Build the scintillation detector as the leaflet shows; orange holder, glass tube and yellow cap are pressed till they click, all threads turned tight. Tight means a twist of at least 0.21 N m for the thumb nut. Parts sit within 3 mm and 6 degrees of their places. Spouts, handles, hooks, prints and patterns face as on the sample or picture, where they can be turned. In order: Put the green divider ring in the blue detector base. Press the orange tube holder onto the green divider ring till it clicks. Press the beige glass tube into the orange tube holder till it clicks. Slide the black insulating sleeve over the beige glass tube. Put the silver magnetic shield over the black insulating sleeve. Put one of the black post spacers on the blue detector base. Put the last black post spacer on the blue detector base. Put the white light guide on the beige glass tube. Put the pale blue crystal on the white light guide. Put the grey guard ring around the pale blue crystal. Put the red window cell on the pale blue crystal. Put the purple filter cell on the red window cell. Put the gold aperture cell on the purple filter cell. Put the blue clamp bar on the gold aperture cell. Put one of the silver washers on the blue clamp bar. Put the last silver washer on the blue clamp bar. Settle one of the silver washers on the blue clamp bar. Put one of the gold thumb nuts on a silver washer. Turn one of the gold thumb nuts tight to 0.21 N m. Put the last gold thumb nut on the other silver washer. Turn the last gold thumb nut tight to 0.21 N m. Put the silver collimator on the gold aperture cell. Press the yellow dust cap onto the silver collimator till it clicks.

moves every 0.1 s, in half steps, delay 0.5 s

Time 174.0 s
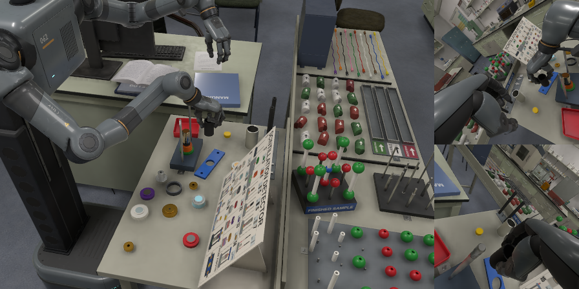C541 R494704509500600501596500528029t517523623i525568625m506568624r487542557e410667435 L500661553500600500437500578036t517479624i526427625m506427625r487460566e415648614

R445506486499518502500
R466522490499510502500
R486520496
hold
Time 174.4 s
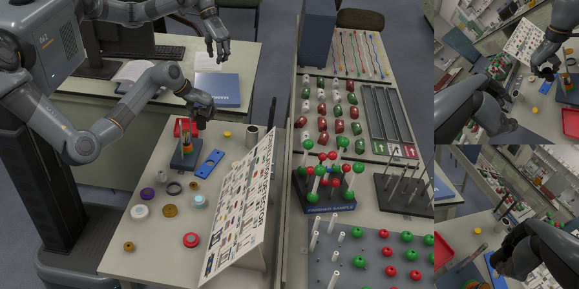C541 R486694507500600501599500515029t517523623i525568625m506568624r487542557e407669434 L500661553500600500437501578036t517479624i526427625m506427625r487460566e415648614

R500502500
Ri499493498m500496499r500501499
hold
R498506499504500500500
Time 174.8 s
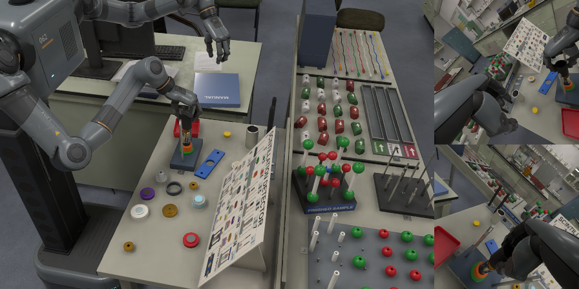C541 R474694504500600501600500502029t517523623i525568625m506568624r487542557e400674433 L500661553500600500437501578036t517479624i526427625m506427625r487460566e415648614

R499510497507500500500
R499512497506500499500
R501512498e497500491
R500514500
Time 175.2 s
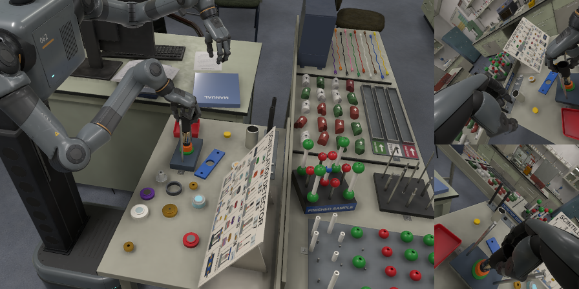C541 R474695504499600500600501502029t517523623i525568625m506568624r487542557e400674432 L500661553500600500437501578036t517479624i526427625m506427625r487460566e415648614

R500514500
R500522500
R498534499
R498548499
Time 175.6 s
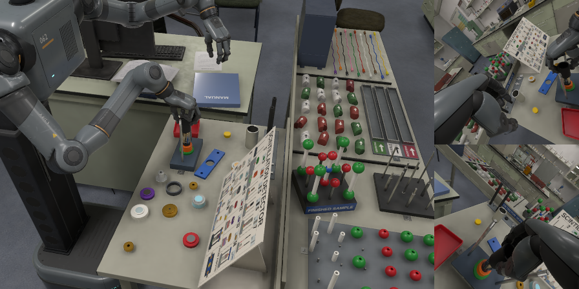C541 R474696504500600504600500502029t517522623i525568624m506568625r486543556e398675431 L500661553500600500437501578036t517479624i526427625m506427625r487460566e415648614

R500554500
R500548500
R500536500
R500520500
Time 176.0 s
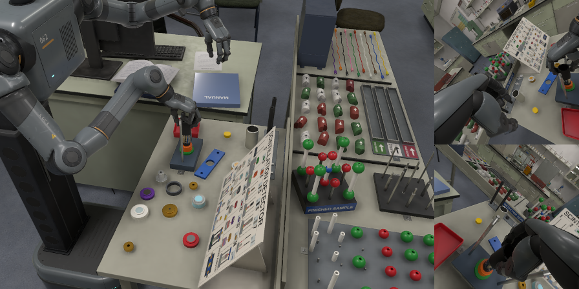C541 R474700504500600504600500502029t517522623i525568624m506568625r486543556e397675431 L500661553500600500437501578036t517479624i526427625m506427625r487460566e415648614

hold
hold
hold
R500500500
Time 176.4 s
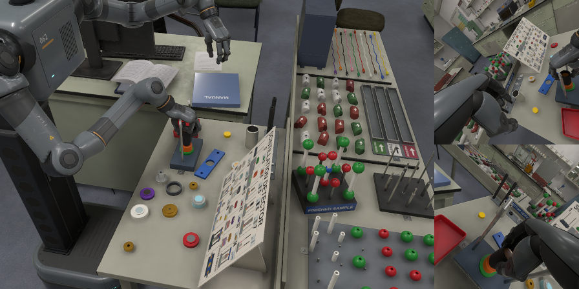C541 R474711504499600504600500502029t517522623i525568624m506568625r486543556e394677431 L500661553500600500437501578036t517479624i526427625m506427625r487460566e415648614

hold
hold
hold
R500500500
hold
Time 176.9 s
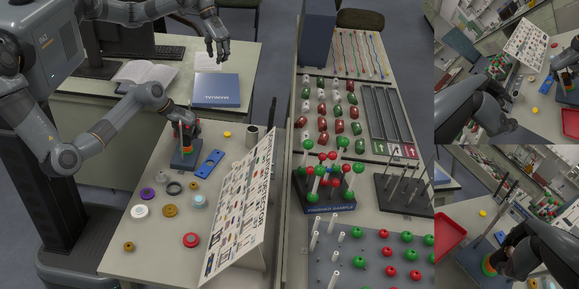C541 R474713504500600504600500502029t517522623i525567624m506568625r486543556e394677431 L500661553500600500437501578036t517479624i526427625m506427625r487460566e415648614

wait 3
Rt500505499i500497499m500498499
Rt500499500i500501500m500501500
hold
Rt500498500i500502500m500502500
Rt500498500i500502500m500502500
Rt500497500i500503500m500504500
Rt500495500i501506500m500507500r500498504
Rt500497500i501506500r500499505
Rr500500506
Rr500499506
R500486500 L508510491500496500500t500506500i501495500m500494500
R498466499r500499504 L520526480500488500500t500511500i501489500m500489500
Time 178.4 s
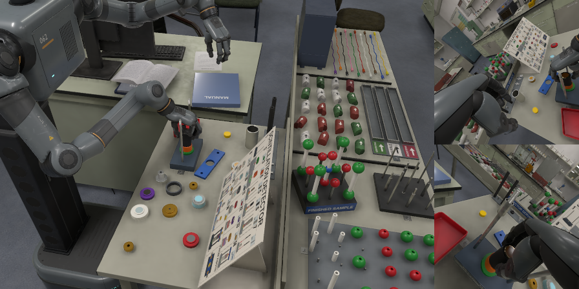C541 R474713504500600504600500502037t516519624i526571624m506572625r486543556e394677431 L500661553500600500437501578036t517479624i526427625m506427625r487460566e415648614

R502438497500498500500 L537546465500480500500t500512500i501489500m500488500
R509414497500496500500r500500501 L550562452500472500500
R511402486500492500500 L559572443500468500500
R510398470499488502500e532474480 L560576441501466498500
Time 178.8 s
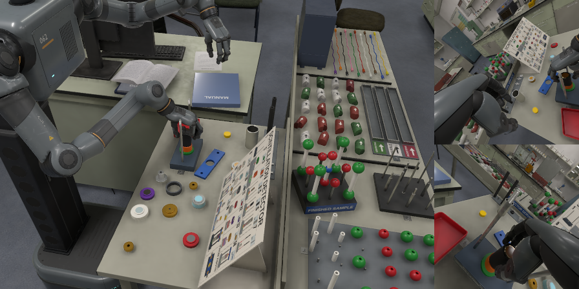C541 R474713504500600504600500502044t516516623i526577624m506577625r487541564e394677431 L500661553500600500437501577036t517480624i526427625m506427625r487460566e415648614

R504408450497486501500 L560574441501466498500
R500418433497486501500 L559574438501466498500
R496432419500486500500 L558576440501466498500
R496448407500486500500 L558578440499466497500
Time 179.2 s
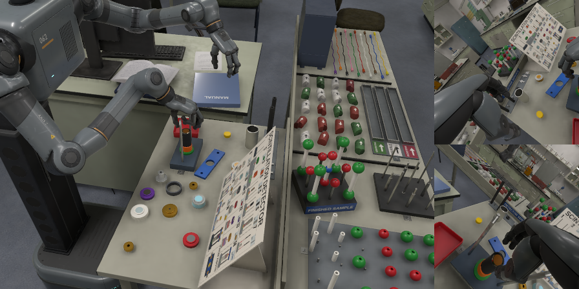C541 R475698503500600504600500504044t516516623i526577624m506577625r487541567e397675431 L509672544500600499425500566060t517491624i527415625m506415625r487460566e420651609

R497462398497486501500 L557580444499468497500
R496470395497486501500 L553580448501470498500
R495476394499488502500 L542574461501476498500
R495480394499488502500 L528560475499484497500
